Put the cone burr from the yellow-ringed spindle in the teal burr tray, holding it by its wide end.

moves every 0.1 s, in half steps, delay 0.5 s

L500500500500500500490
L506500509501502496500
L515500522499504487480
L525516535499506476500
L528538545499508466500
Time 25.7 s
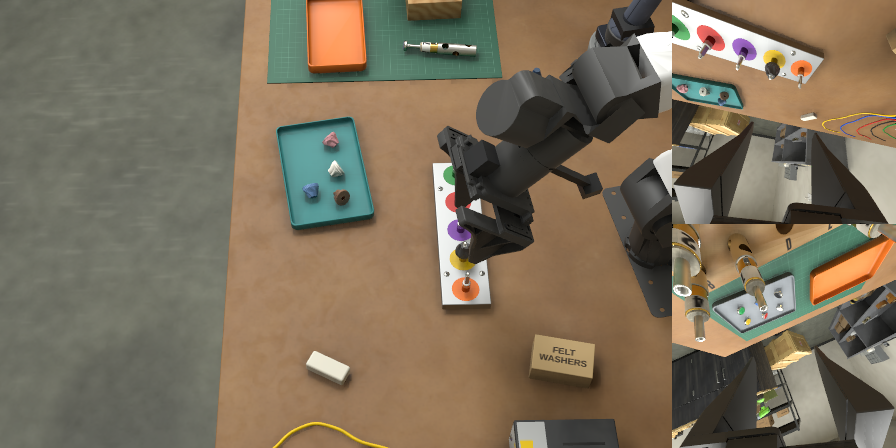C556 R504748565433572483497475403075 L528749414434575494512503401075

L527552539500508464500
L520554525499506468500
L511544512500504478500
L507530504500504486500
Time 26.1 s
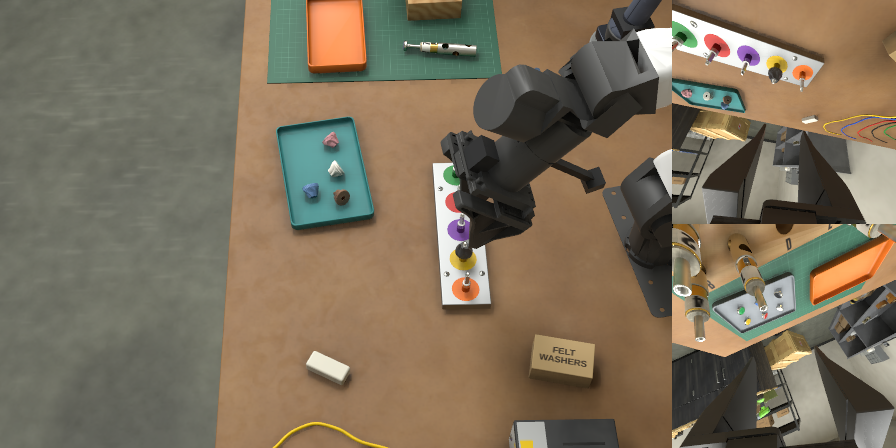C556 R504748565433572483497475403075 L530749417438578495510502401045

L502516501500502493500
hold
L500504500499500497500
hold
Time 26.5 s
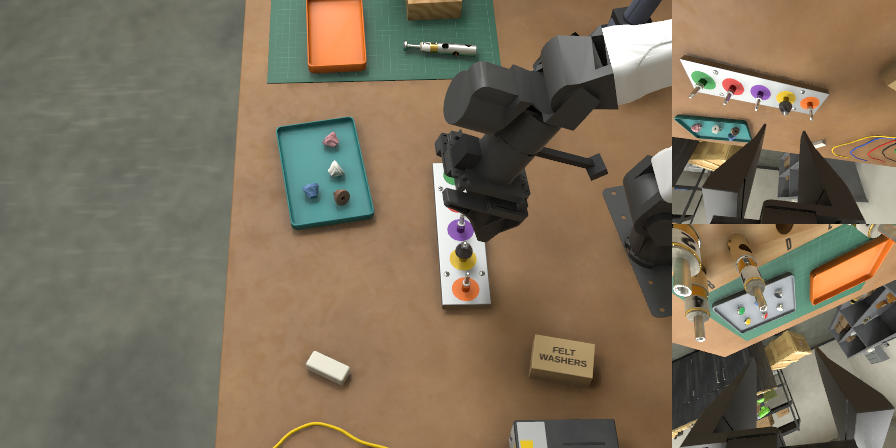C556 R504748565433572483497475403075 L534758423455589498506500400045

hold
hold
L491508496502500501497
L480520494503500502494
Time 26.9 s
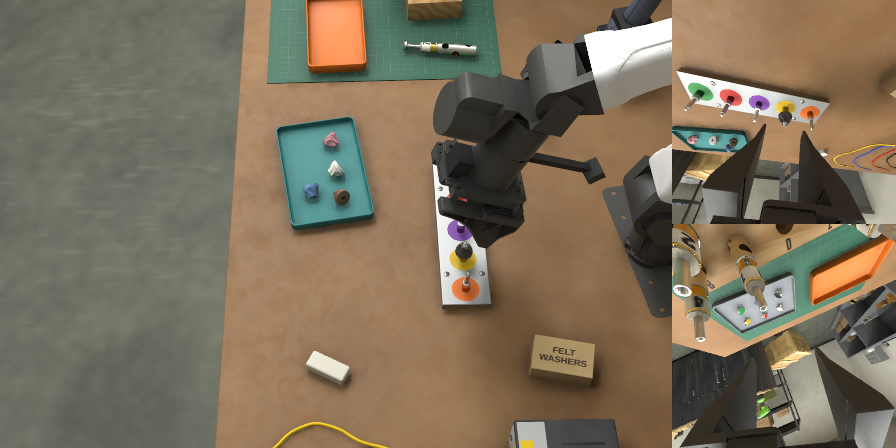C556 R504748565433572483497475403075 L535761424460591498505500400045

L479530496504500501500
L486534496504500501500
L492530497
L496526499503500502500
L497520501
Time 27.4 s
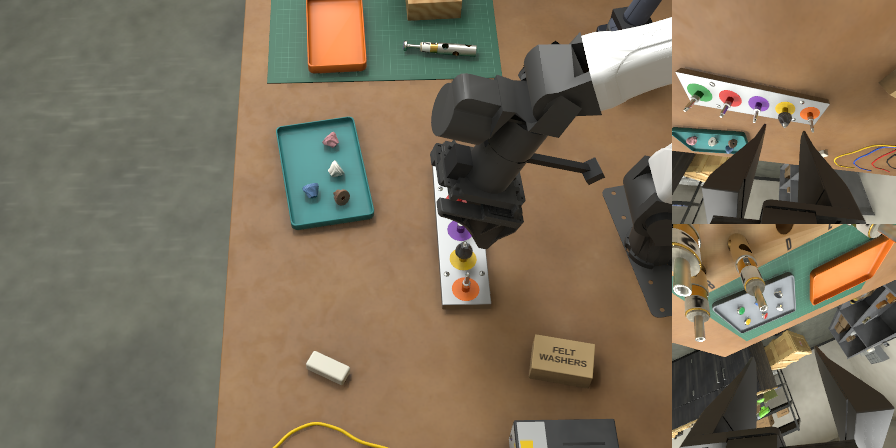C556 R504748565433572483497475403075 L534761423460592498505500400042

L497514501
L498508499
hold
hold
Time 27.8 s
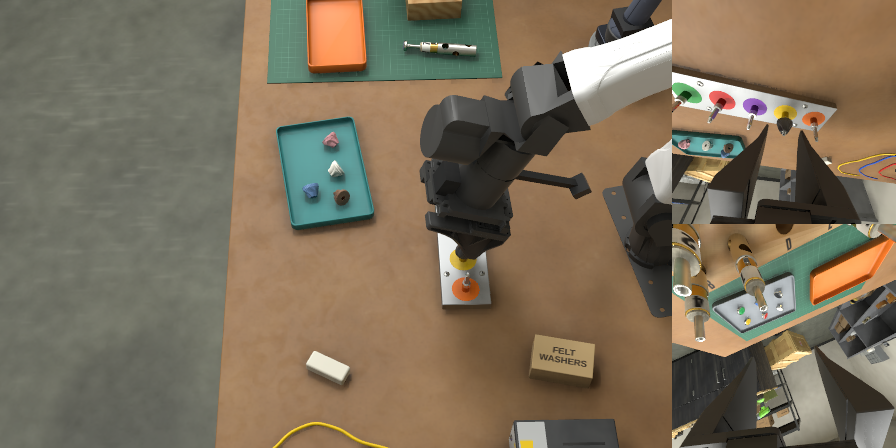C556 R504748565433572483497475403075 L531767423460591501505503400039

hold
L499500502501502498461
hold
L500500500500500500500
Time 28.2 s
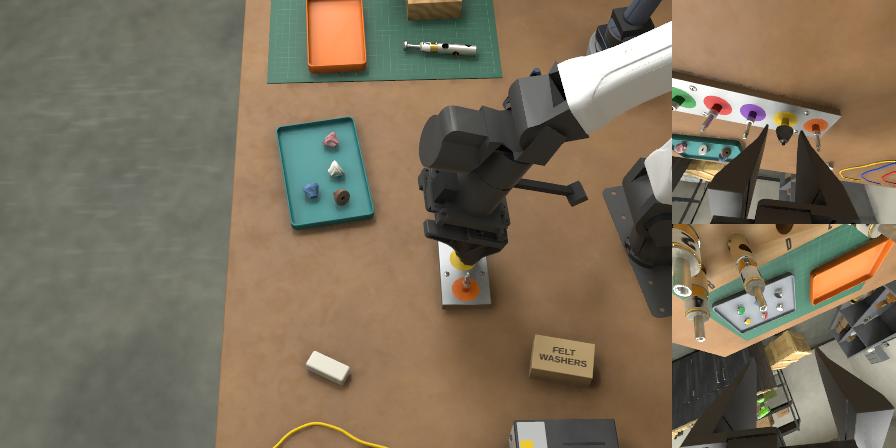C556 R504748565433572483498475403075 L531770422459591501505504400039

hold
hold
hold
L501498503
L502492501
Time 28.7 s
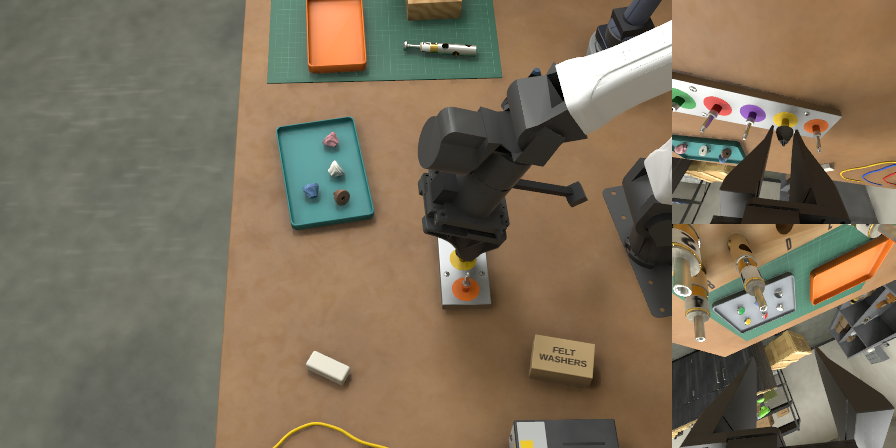C556 R504748565433572483497475403075 L531770422460591502504504400021

L500484500
L502476501
L502470501
L501466503
L501466503
L502466501
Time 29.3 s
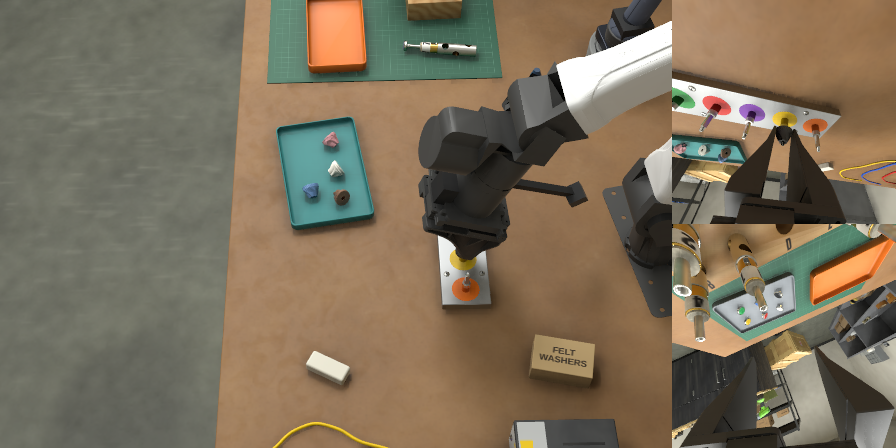C556 R504748565433572483497475403075 L531770422459591501505504400021

L502474501
hold
hold
hold
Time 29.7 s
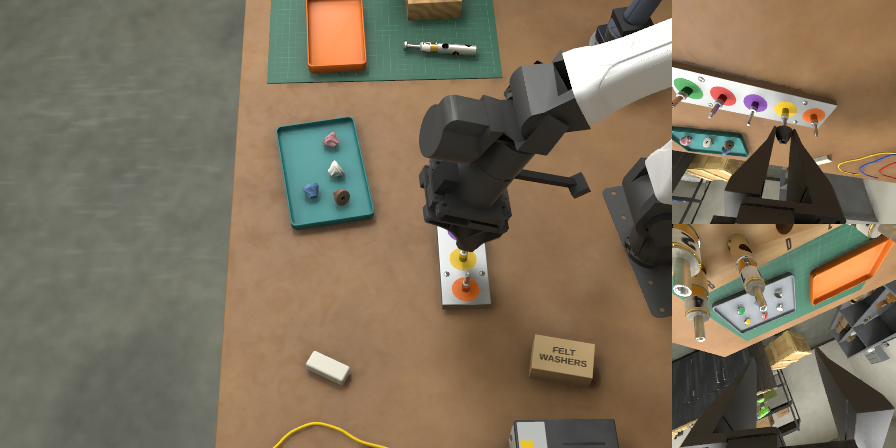C556 R504748565433572483497475403075 L531765422459591501505504400021

L480492516
L458486535502500501500
L437484552
L422484568
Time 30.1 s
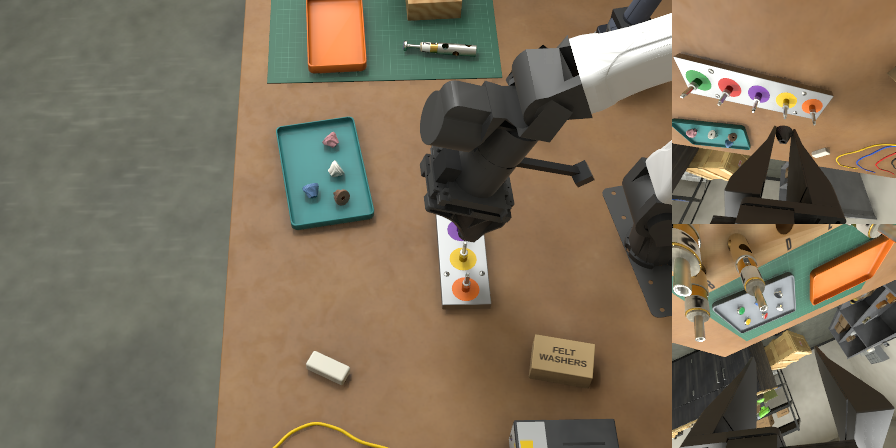C556 R504748565433572483497475403075 L531760423459591501505504400021

L411486578499500502500
L407490583
L409498584
L413504582501500503500
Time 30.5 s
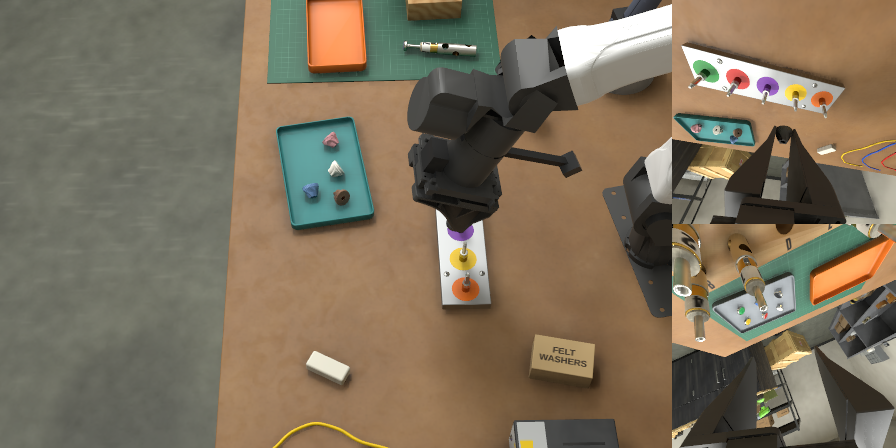C556 R504748565433572483498475403075 L526758426459591502505504400021

L413512582
L412520579
L413528577
L417534575499500502500
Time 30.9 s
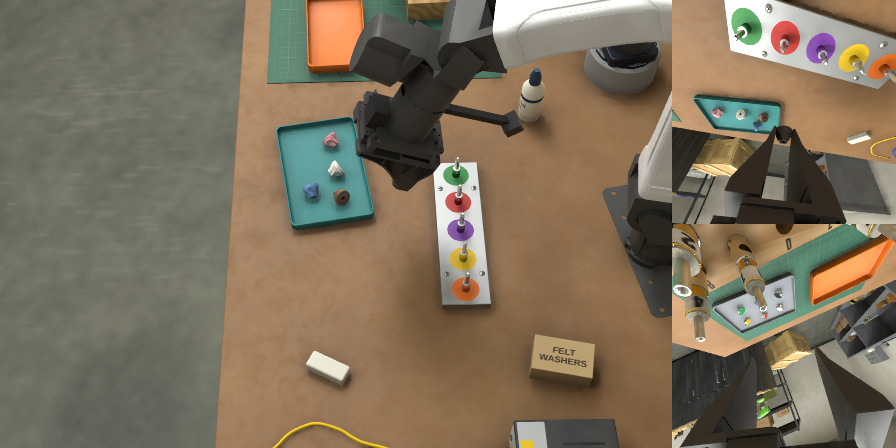C556 R504748565433572483497475403075 L510756441458591502505504400021

L432538560
L448540547
L466534530
L482524517500500500500
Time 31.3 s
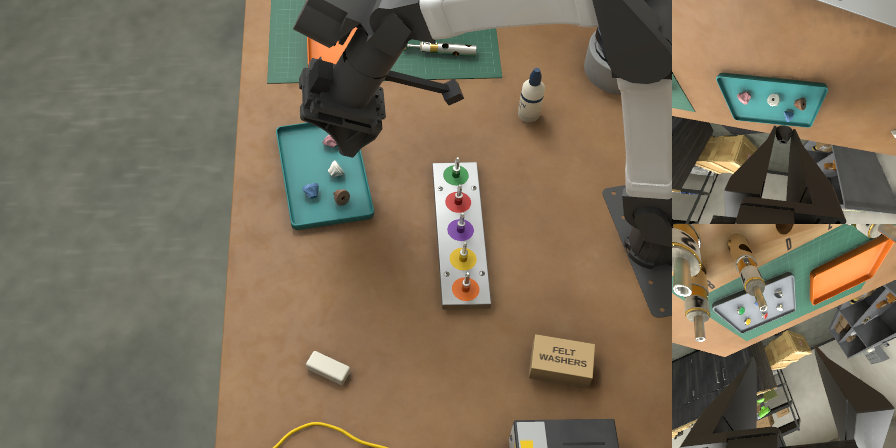C556 R504748565433572483497475403075 L493758456457590502505505400021

L493514507
hold
L497502501
hold
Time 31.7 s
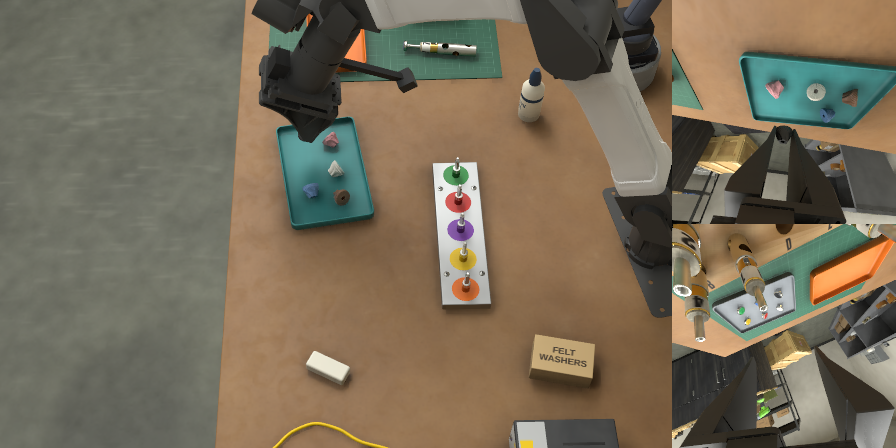C556 R504748565433572483497475403075 L481765467457590502504504400021

hold
hold
L499516502
L501530503502500501500
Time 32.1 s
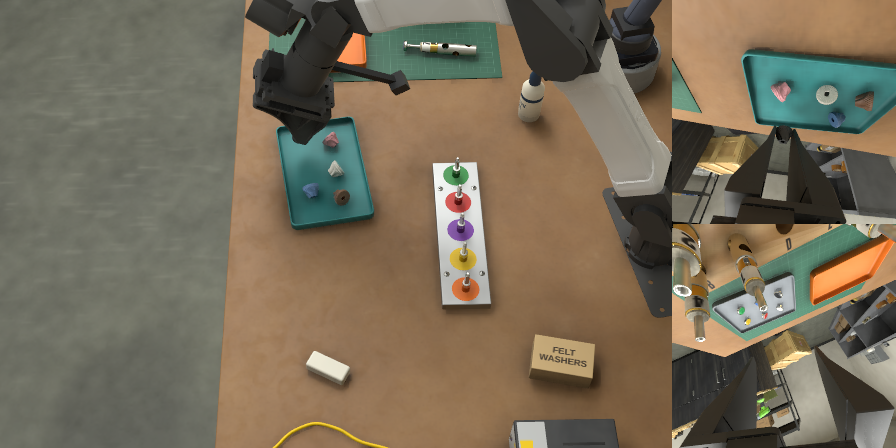C556 R504748565433572483497475403075 L480768468457590502504505400021

L502534501
L502528501
L500520500
L500514500
L499510502
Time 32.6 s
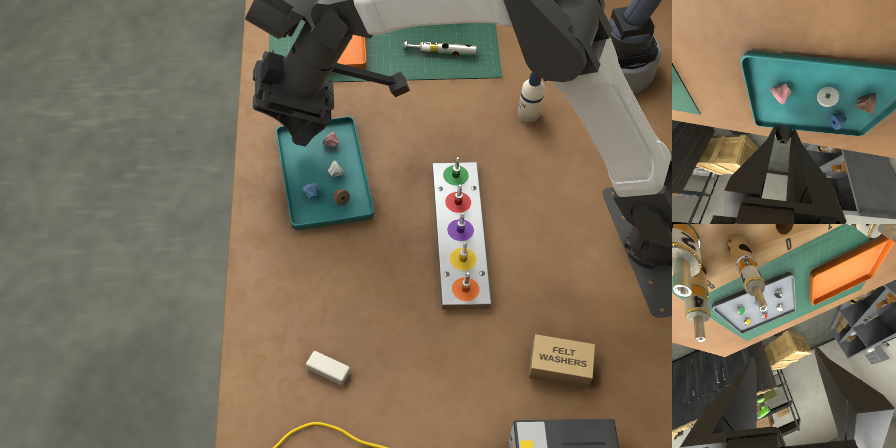C556 R504748565433572483497475403075 L480769469457590502504505400021

hold
hold
hold
L500502500503500499514
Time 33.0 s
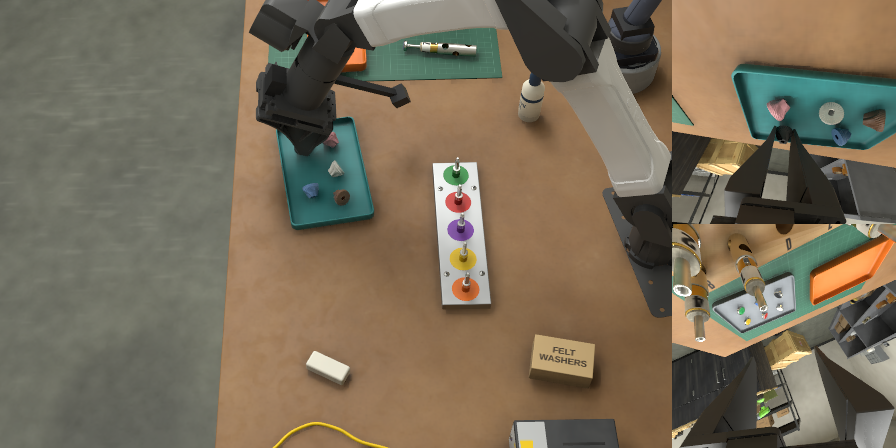C556 R504748565433572483498475403075 L480774468457590503504505400021

hold
L501500503500500500500
hold
L498492499
L498480499
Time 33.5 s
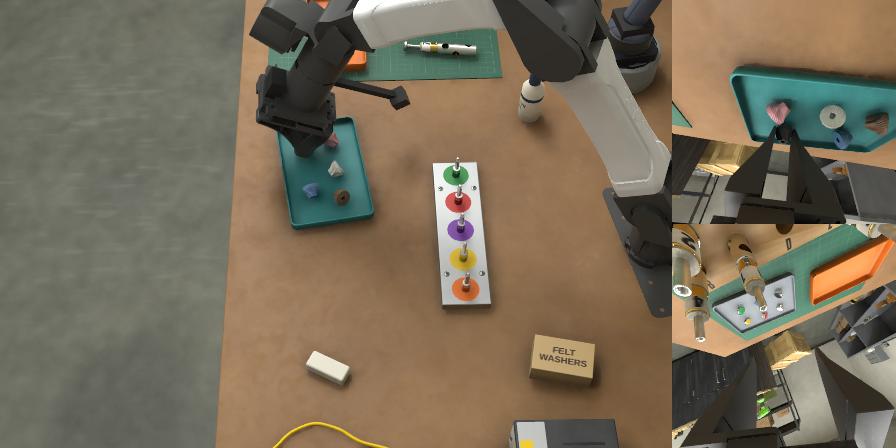C556 R504748565433572483497475403075 L480775468456590503504505400021

L503460499
L506436502
L514418500500500500525
L523406498
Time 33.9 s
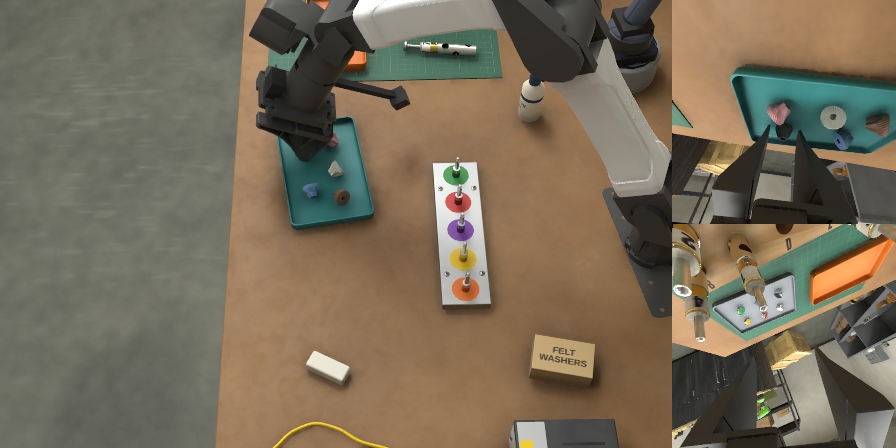C556 R504748565433572483498475403075 L480775469457590503504506400035

L530410498500500500525
L531424501
L523450501
L513474499
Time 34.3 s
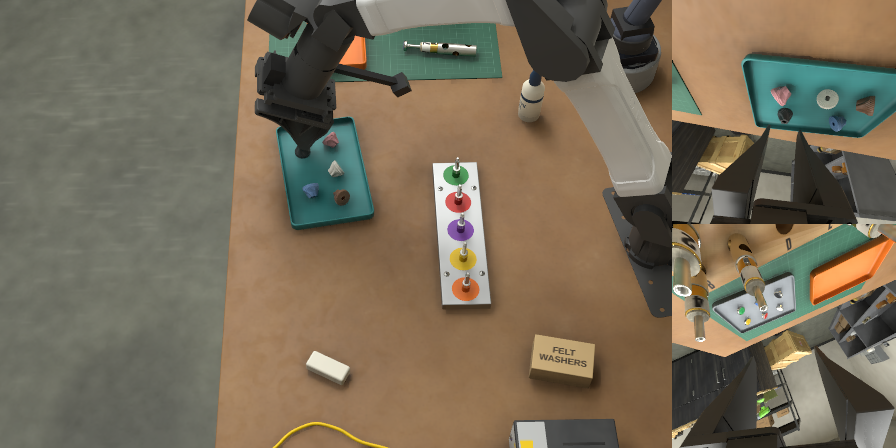C556 R504748565433572483497475403075 L481766469457590503504506400039

L506490499
hold
hold
hold
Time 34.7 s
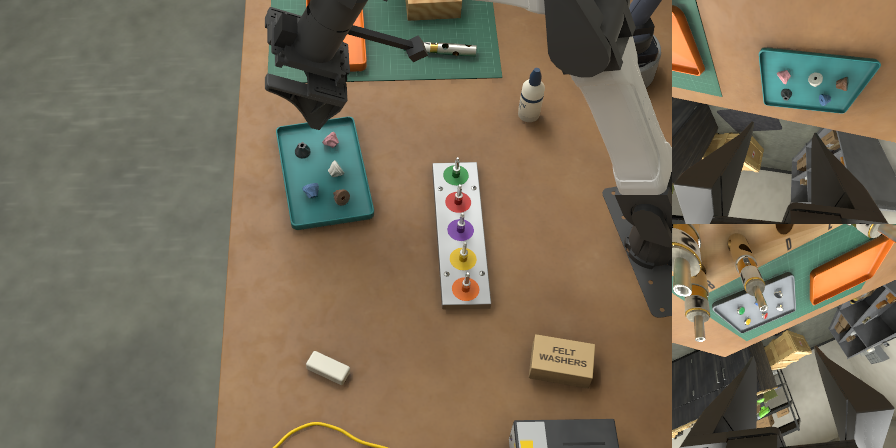C556 R504748565433572483498475403075 L486751469457590504504506400075

hold
hold
hold
hold
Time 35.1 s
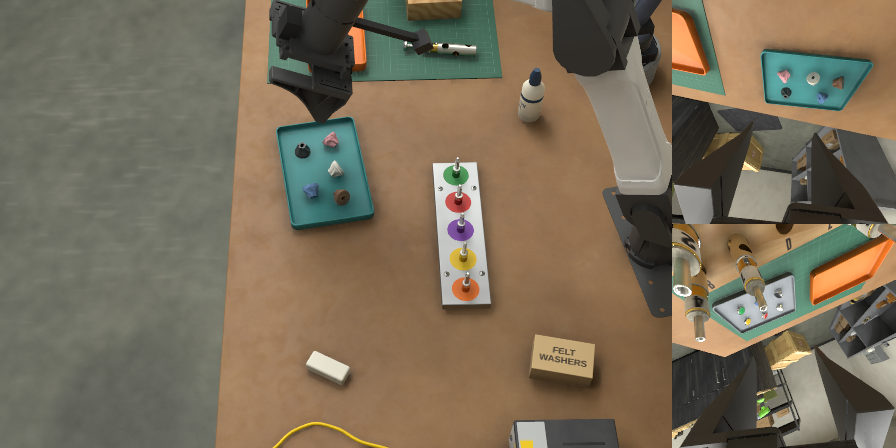C556 R504748565433572483498475403075 L487749469457590504504506400075

hold
hold
hold
hold
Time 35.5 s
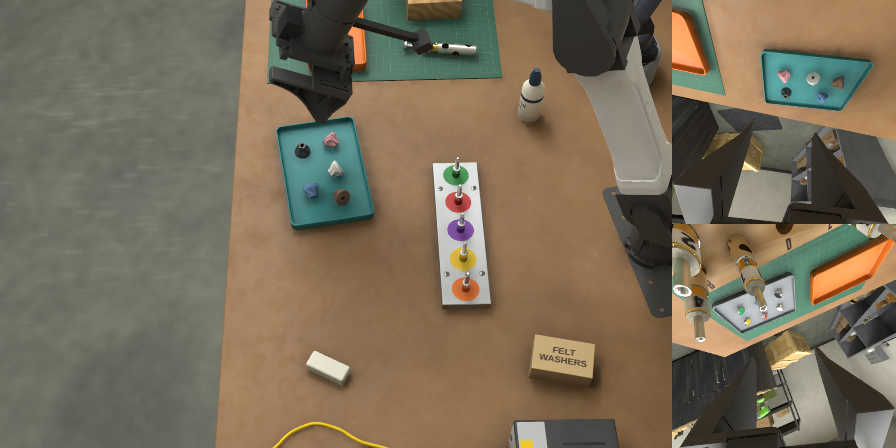C556 R504748565433572483497475403075 L487749469457590504504506400075

hold
hold
hold
hold
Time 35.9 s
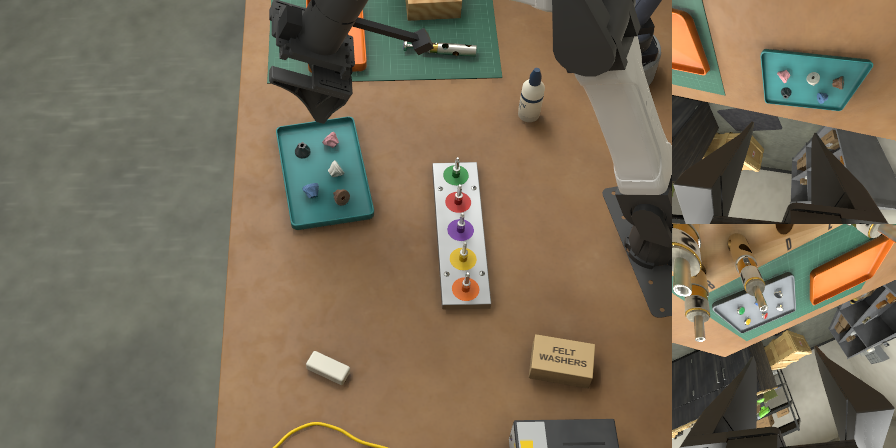C556 R504748565433572483497475403075 L487749469457590504504506400075

done
